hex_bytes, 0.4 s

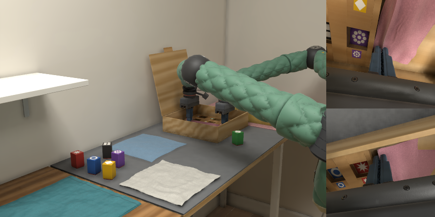R 287 534 1715, 0 100 0, -61 0 -79, 2. L 128 535 1836, 0 100 0, -61 0 -79, 2. Base. Camera 564, 0 25 97, 100 1 0

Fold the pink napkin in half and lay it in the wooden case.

7FF80F7D6800800800F448098307CA800800800FFF800800800
